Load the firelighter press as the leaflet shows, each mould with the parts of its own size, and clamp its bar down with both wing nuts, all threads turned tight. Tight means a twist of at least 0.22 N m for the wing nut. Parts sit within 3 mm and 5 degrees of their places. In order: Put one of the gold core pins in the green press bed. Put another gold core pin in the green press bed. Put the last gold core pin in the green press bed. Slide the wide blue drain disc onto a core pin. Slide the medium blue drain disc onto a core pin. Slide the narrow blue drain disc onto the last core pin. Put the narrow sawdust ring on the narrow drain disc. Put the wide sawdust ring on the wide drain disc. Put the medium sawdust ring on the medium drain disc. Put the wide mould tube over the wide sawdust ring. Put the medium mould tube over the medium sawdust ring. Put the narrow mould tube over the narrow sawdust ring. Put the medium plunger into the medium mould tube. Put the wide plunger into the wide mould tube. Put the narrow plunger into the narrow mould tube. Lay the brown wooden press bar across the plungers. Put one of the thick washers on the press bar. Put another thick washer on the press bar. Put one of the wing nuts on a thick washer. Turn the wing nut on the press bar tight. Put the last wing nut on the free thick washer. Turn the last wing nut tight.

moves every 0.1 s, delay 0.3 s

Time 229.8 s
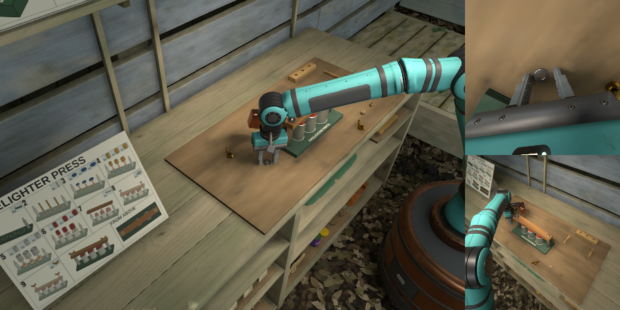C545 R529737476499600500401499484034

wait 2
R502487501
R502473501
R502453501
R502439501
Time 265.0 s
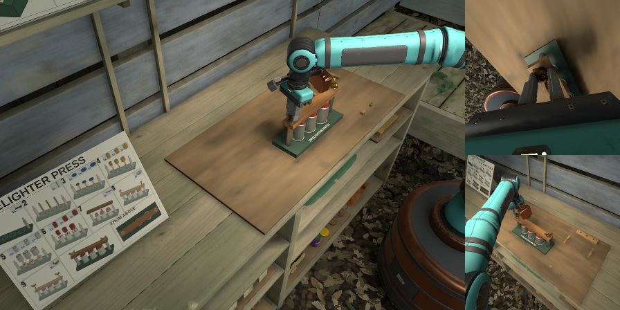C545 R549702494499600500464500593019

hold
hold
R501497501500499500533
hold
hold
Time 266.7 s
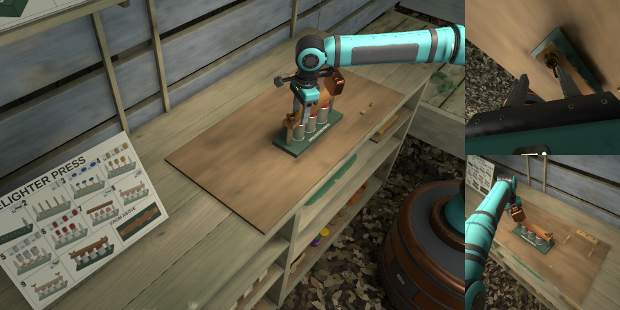C545 R556698489499600500470500596053

R485499491499479500500
R482499502499478501500
R484499513499477501500
R490499522500477501500
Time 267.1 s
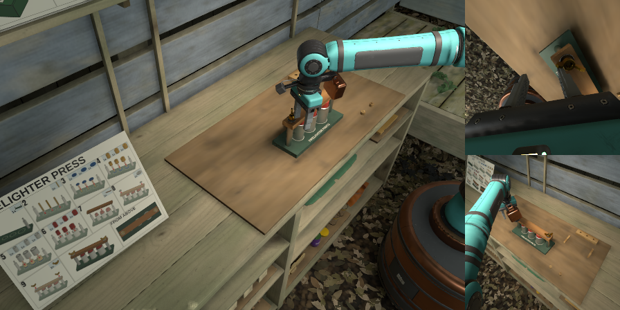C545 R553698483500600500454500589052

R498499527500476501500
R508499529501476501500
R518499527501477501500
R526499519501477500500
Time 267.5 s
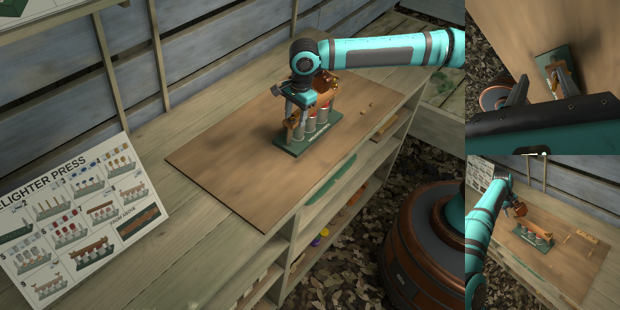C545 R549698488499600499434500575052

R529499511501478500500
R528499500501477500500
R523498490500477500500
R514498484500477500500
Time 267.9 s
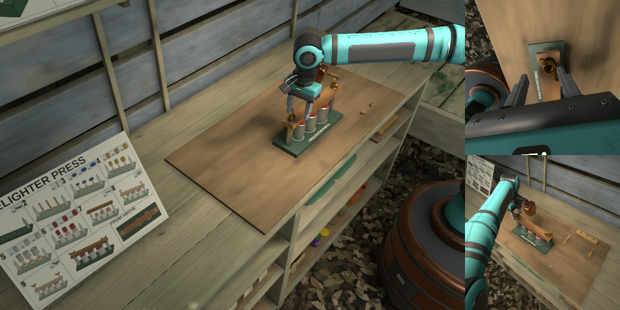C545 R556699495499600499416500554053

R504498481500477500500
R493499484500477500500
R484499490500477500500
R479500499500477500500
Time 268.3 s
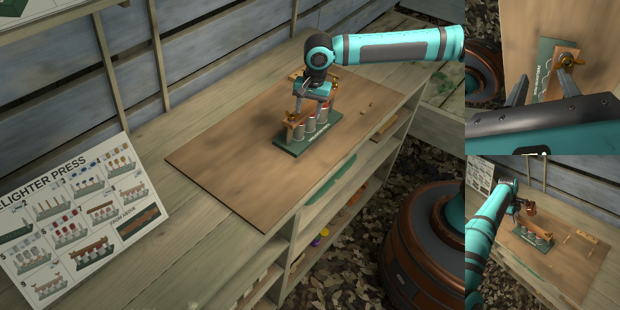C545 R561699491499600499405500530053

R477500510500477501500
R481499519500477501500
R486499526500477501500
R497499530500477501500
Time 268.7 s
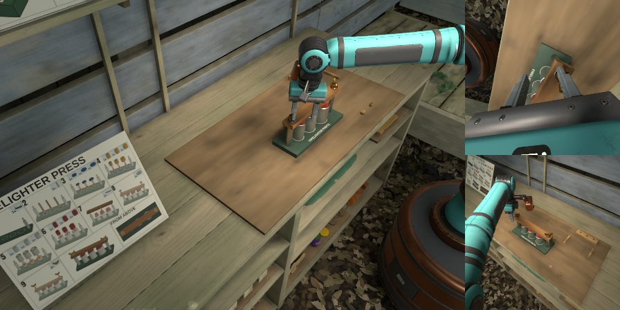C545 R555699490500600500400500503052

R507499531500477501500
R516499525500477501500
R522499516500477501500
R523499505501478500500
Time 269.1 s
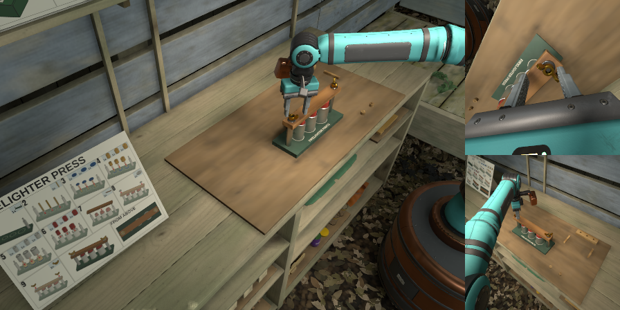C545 R552699499500600499403499475053

R521498495501477500500
R513498488501477500500
R504499482500477500500
R493499481500477500500
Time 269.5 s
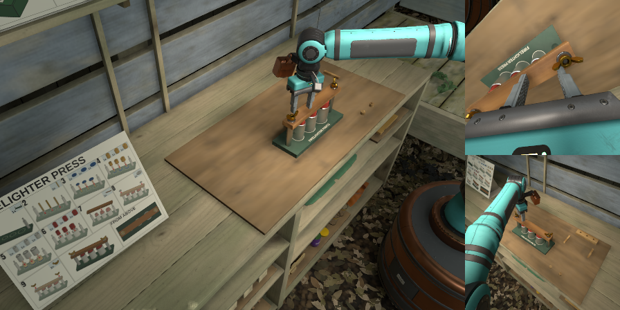C545 R559699501499600500415499448053

R483499484500477500500
R475499492500477500500
R471499501499477501500
R473499511499477501500
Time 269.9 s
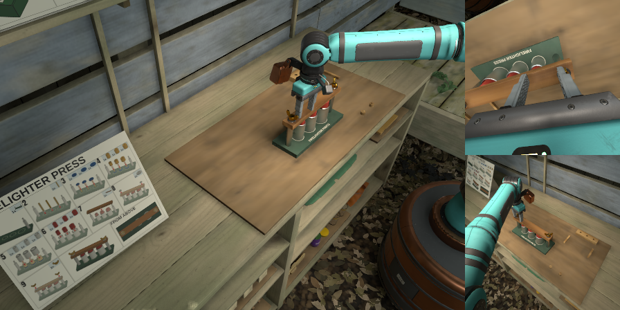C545 R558699497500600500429500429052

R478499520500477501500
R487499525500477501500
R497499527500477500500
R507499524500477500500
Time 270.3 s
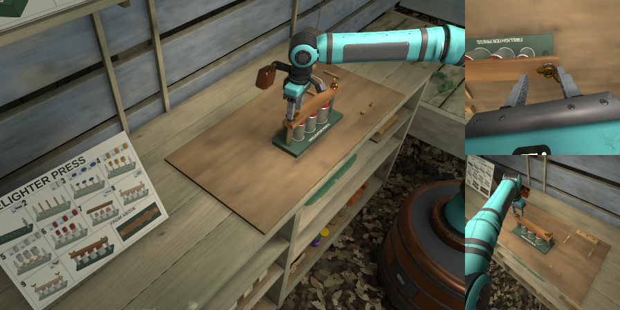C545 R548699500499600499454499411052

R515499518500477500500
R520499508500479501500
R521499497501482501500
R517498486501487500500
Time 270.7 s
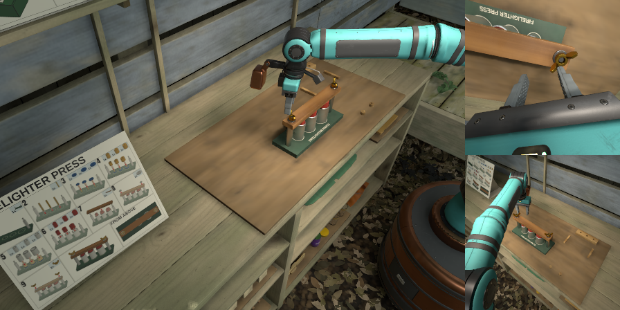C545 R548699506499600499477499403053

R511498478
R501499476
R492499478
R485499483
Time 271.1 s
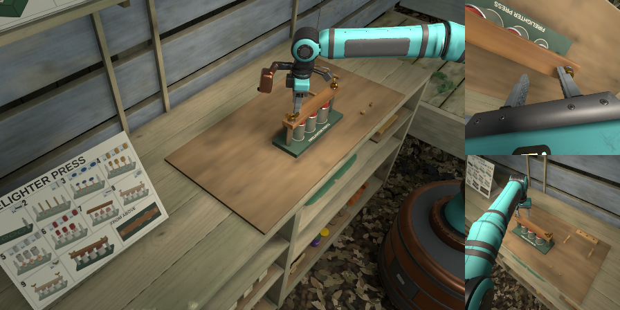C545 R554699503499600500494500400052

R478499491
R480497498
R487492501
R496487500
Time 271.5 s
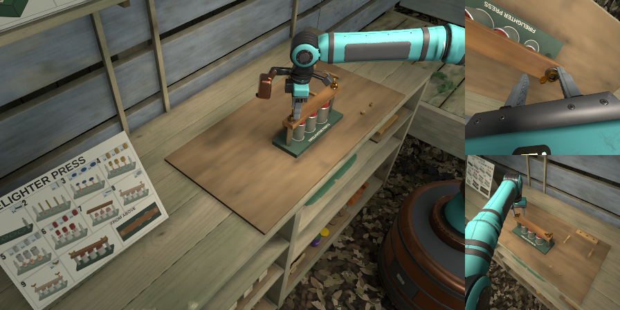C545 R549699497500600500495500400052

R502485499
R504487498500500501492
R506492496
R507496494500500500485
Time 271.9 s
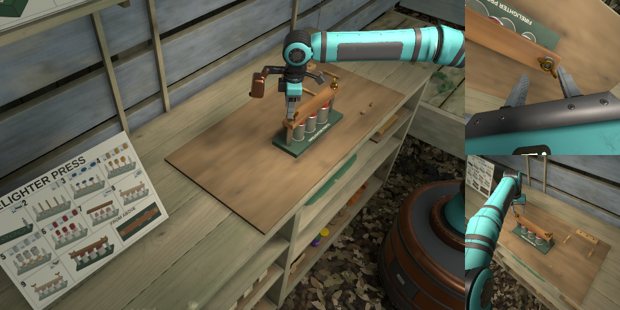C545 R546697497500600500494500400052

R507498492
R506498493
hold
hold
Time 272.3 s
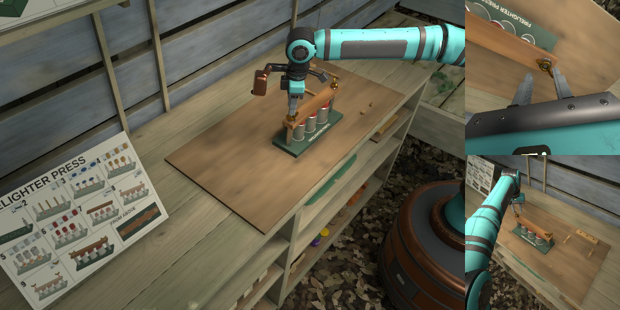C545 R548695495499600500494500400036

hold
hold
R501508501
R501516501
R501521500
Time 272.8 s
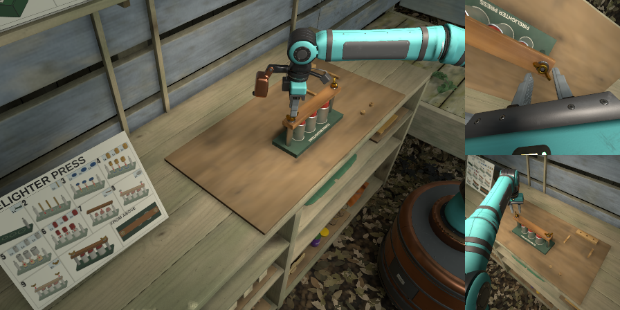C545 R549695494499600500494500400036

R501519500
hold
R501505501
hold
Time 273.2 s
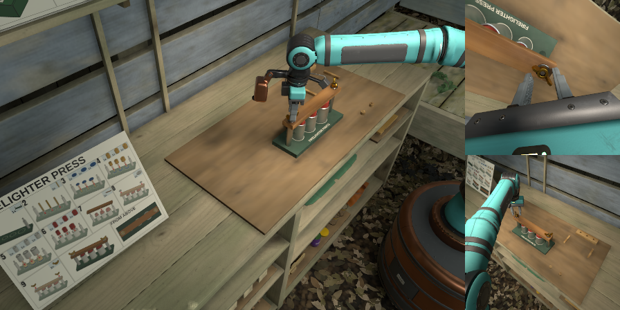C545 R549701494500600500494500400036

R501499501500500500474
hold
hold
hold
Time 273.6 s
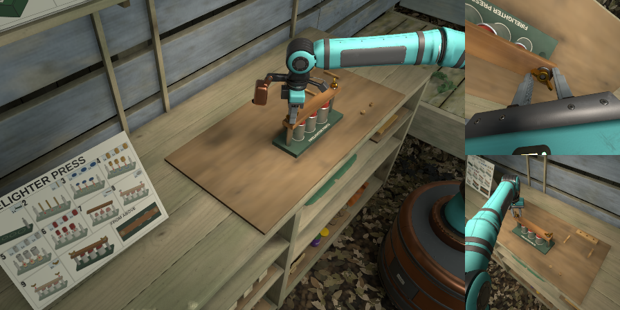C545 R549703495500600500494500400023

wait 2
R501498500499520500500
R501498500499540500500
R501498500499555500500
R501498500499559500500
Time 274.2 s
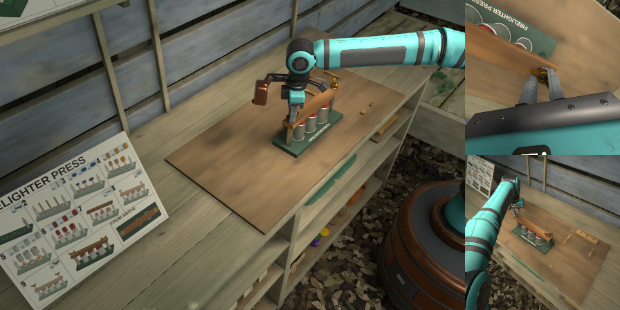C545 R549703494500600500490500401019

R501498500499560500500
R501498500499560500500
R501498500500555500500
R501498500500548500500
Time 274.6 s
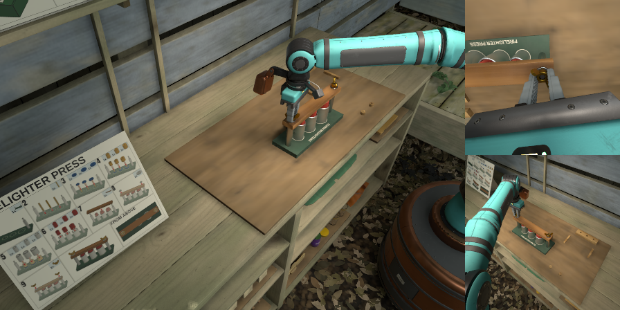C545 R549703495499600499425499434019

R501498500500537500500
R501498500500527500500
R501498500499516500500
hold
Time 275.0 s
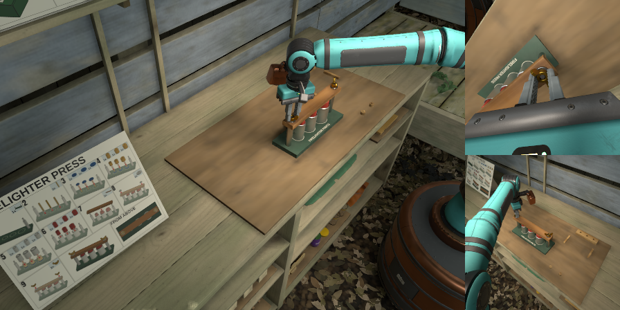C545 R549703494500600500402500481020

hold
hold
R501498501500502501500
hold
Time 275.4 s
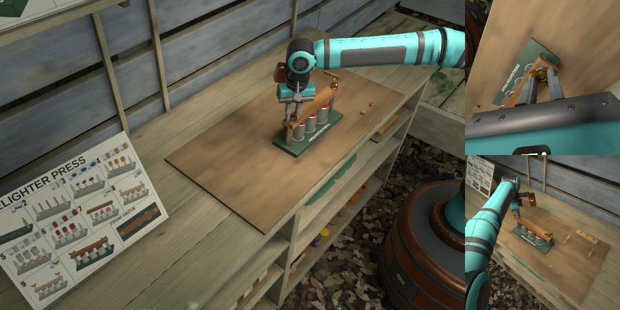C545 R549703494500600499400500490019

hold
hold
R501498501500502501514
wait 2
R501499500500501500500
hold
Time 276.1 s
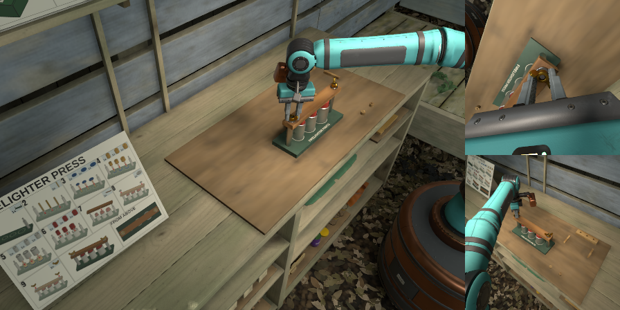C545 R549703495499600499400499491033

hold
hold
hold
R502489500
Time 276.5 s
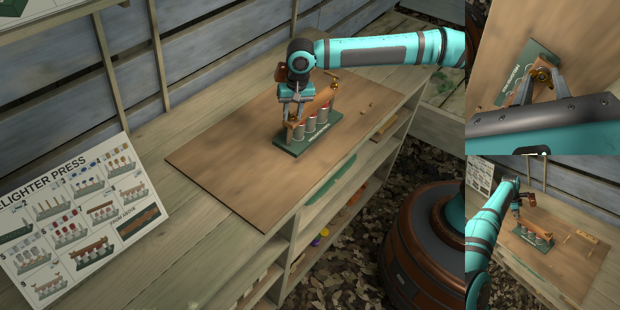C545 R549703494499600499400499492033

R502478500
R505463500
R509453500500500500526
R516447499
R522446498
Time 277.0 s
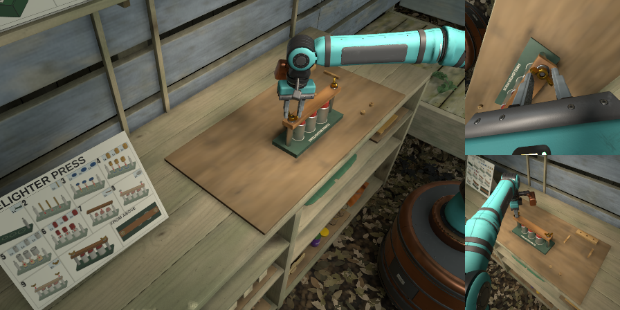C545 R549695494499600499400499492037

R526452497
R526459497
R522471497
R517481498
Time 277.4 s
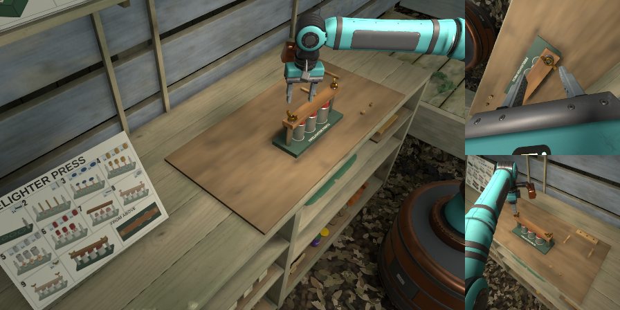C545 R555680494499600500400499492059

R511490499
hold
hold
hold
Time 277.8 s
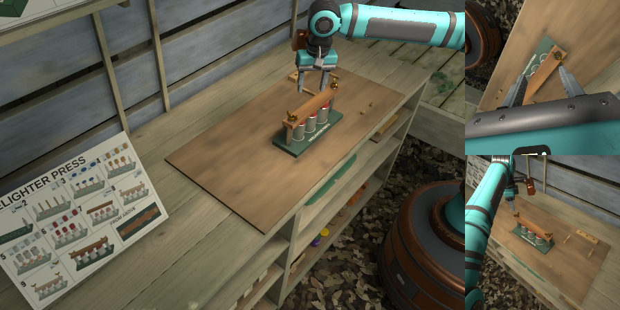C545 R561672493499600500400499492059

hold
hold
hold
hold
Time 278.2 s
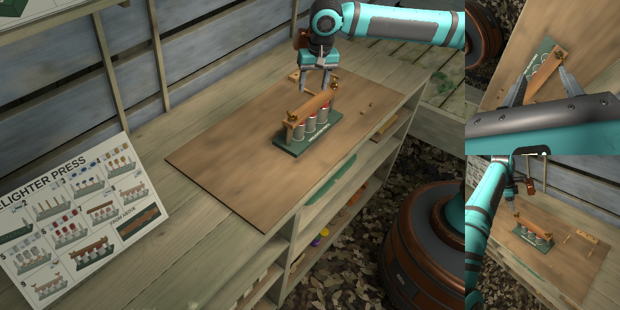C545 R561672493500600499400499492059

hold
hold
hold
hold
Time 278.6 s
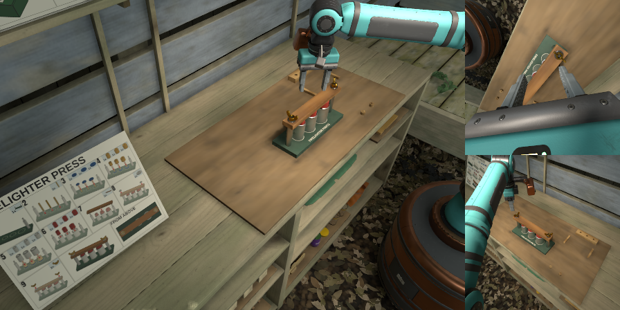C545 R561672493500600499400499492059

done
